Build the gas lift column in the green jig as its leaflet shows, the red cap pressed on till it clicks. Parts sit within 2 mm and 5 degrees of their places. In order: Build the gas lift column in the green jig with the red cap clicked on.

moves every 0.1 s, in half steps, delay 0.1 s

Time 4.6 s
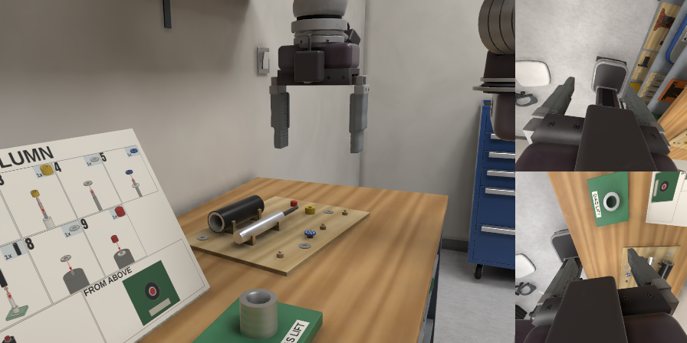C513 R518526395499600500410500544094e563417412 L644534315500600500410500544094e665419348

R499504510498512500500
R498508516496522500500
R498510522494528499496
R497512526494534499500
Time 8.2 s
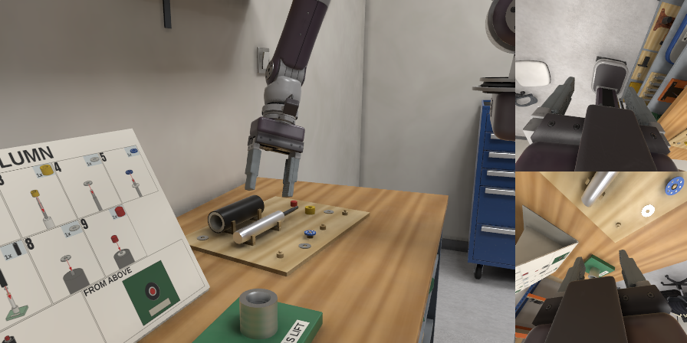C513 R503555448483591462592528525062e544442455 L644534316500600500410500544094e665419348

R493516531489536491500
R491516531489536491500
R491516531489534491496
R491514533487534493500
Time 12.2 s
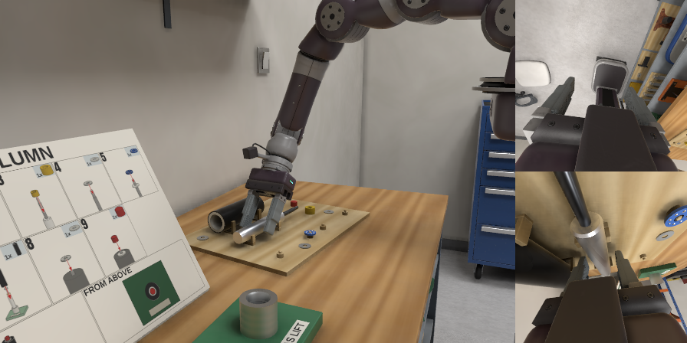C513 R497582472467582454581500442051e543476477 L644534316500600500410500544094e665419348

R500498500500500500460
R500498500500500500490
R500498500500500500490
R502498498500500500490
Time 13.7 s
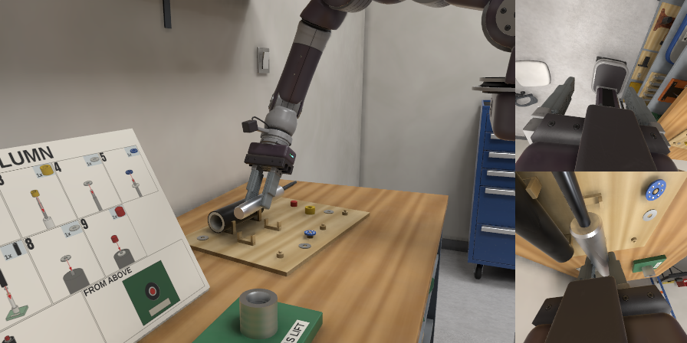C513 R498568470471586457585502447027e544461473 L644534316500600500410500544094e665419348

R507488475527472491500
R507494475527472493500
R509494475528472495500
R510492477526472495500
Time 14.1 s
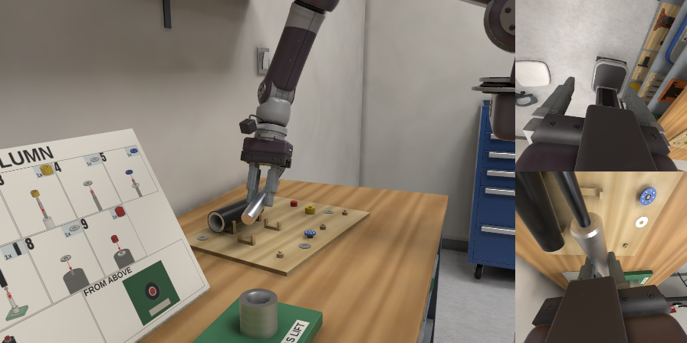C513 R499566465483594471594506466027e541454465 L644534316500600500410500544094e665419348

R507490475526472497500
R507492475524470499500
R507492473524470501500
R507492473523470504500
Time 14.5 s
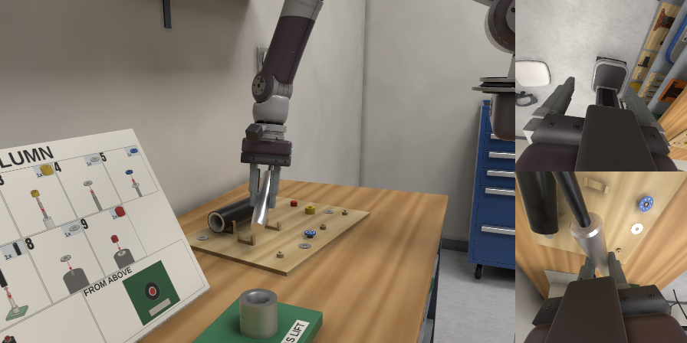C513 R501566460490598486599509488027e539449455 L644534316500600500410500544094e665419348

R505490471521470506500
R507490469521468506500
R507490467519468508500
R505490467515466510500
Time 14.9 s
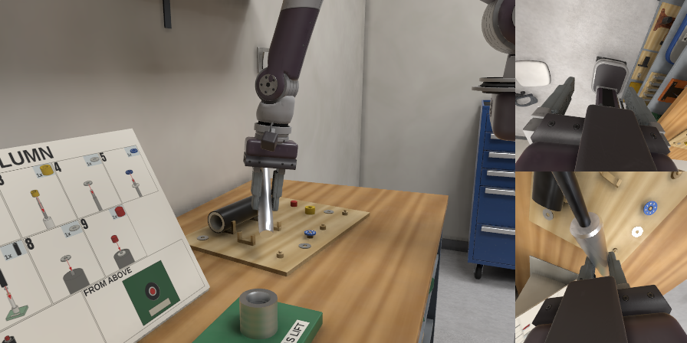C513 R501564453487599500598513512027e538445446 L644534316500600500410500544094e665419348

R504490465511466511500
R504488463509466513500
R506490461509466513500
R504488461508466515500
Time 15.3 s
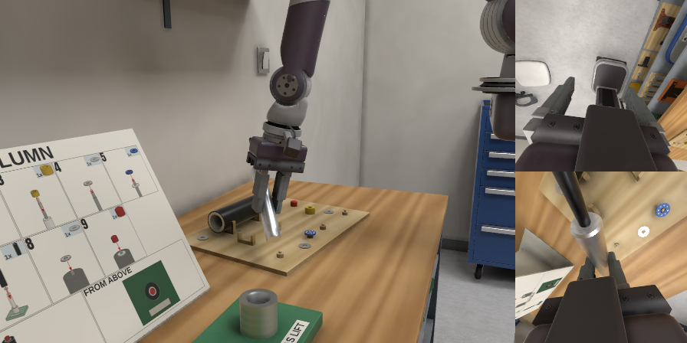C513 R502563446478597504590519538027e538442439 L644534316500600500410500544094e665419348

R504488459508466515500
R506488457508466515500
R506488459508468515500
R504490461508468515500
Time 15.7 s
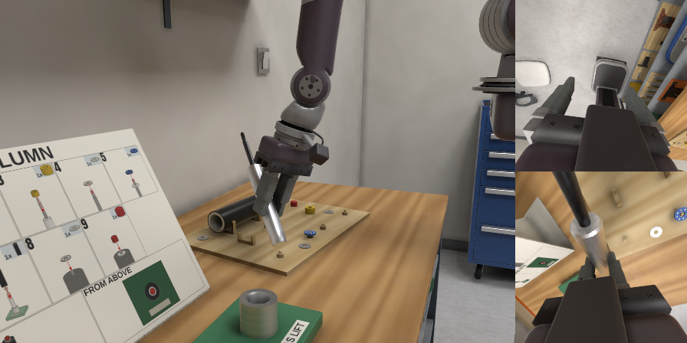C513 R502561437466594503575525561027e540441433 L644534315500600500410500544094e665419348

R504490461510466515500
R504488459510466515500
R506488459510466515500
R506488459510468517500
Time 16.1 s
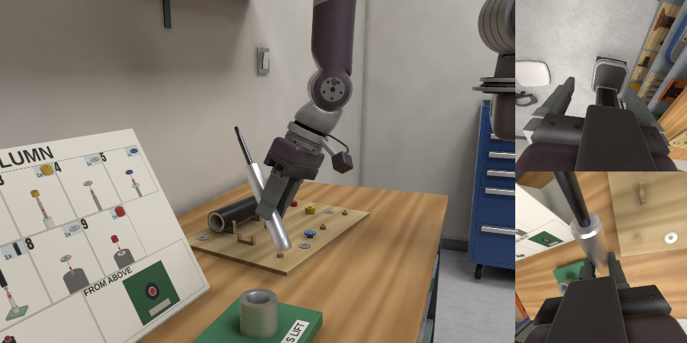C513 R502560428455590500555527579027e541440428 L644534315500600500410500544094e665419348

R506490459510468517500
R504488459510468517500
R506488459510468517500
R506488459510468519500
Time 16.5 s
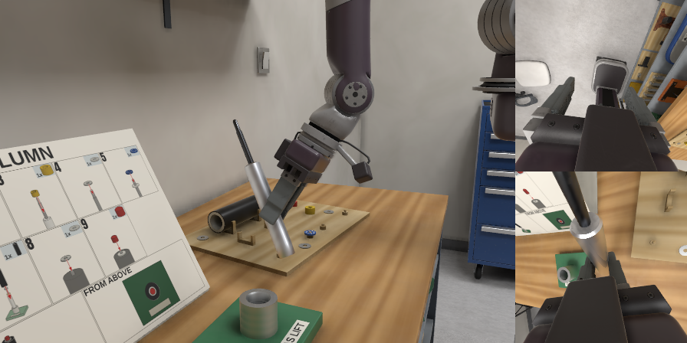C513 R503558419445584495531525592027e541441422 L644534315500600500410500544094e665419348

R506488459510468519500
R506488459510470519500
R506486457510470521500
R506488457510470521500
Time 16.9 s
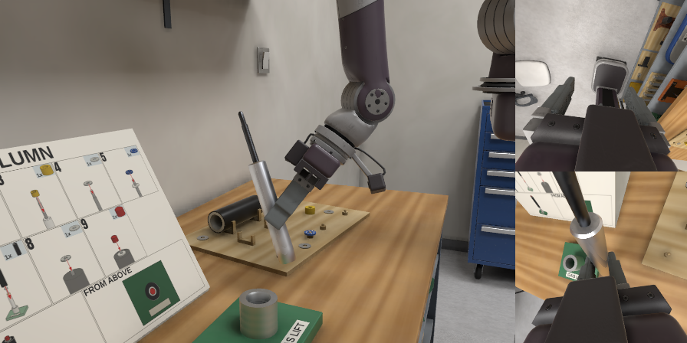C513 R503556410436576488506520598027e542443417 L644534315500600500410500544094e665419348

R506488457512470521500
R508486457512470523500
R508486457510472523500
R506488461508474521500
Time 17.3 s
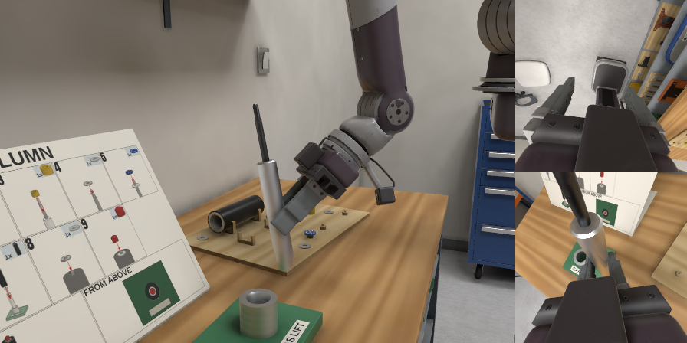C513 R504554400428566480482509598027e542447411 L644534315500600500410500544094e665419348

R505488467508478519500
R505490475506484515500
R504492483503490510500
R503494494501496506500
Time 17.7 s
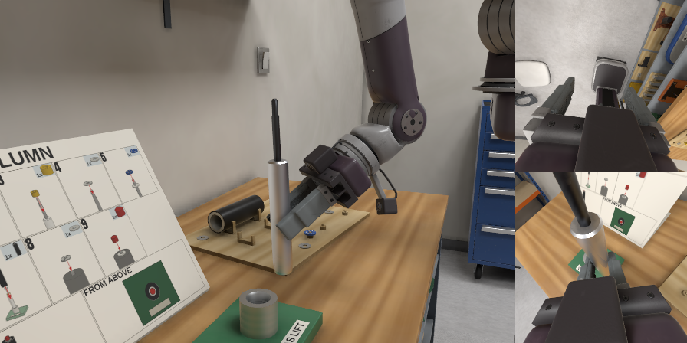C513 R504553393424559473467501594027e543451407 L644534315500600500410500544094e665419348

hold
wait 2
R504496500
hold
hold
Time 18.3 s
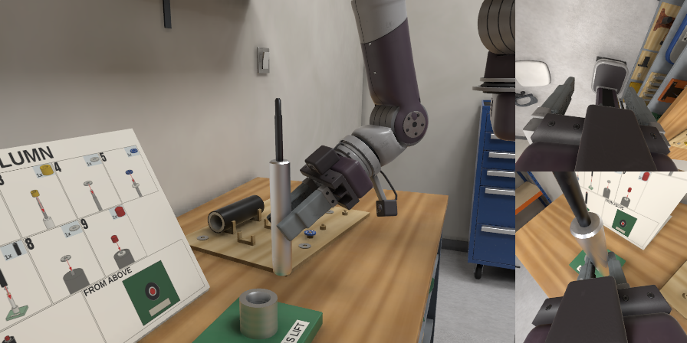C513 R504553393423557472466500594027e543451406 L644534315500600500410500544094e665419348

R502496502
hold
hold
hold
hold
hold
R504496502
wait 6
R495496490
R483498476500498502500
